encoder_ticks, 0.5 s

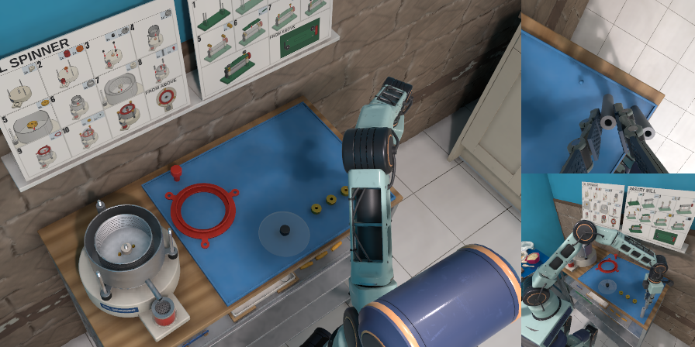R joints 40 44 -33 83 25 60 -16, 310 -498 108, 0 0 -100, -87 -49 0, 20. Torso joints 302. Base. Camera -3 526 1445, 32 -48 -82, -78 -62 6
2499,2553,1678,2989,2336,2734,1862,20,302,0,0,2048

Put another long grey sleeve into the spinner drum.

2330,2410,1648,3153,2288,2706,1997,0,302,0,0,2048
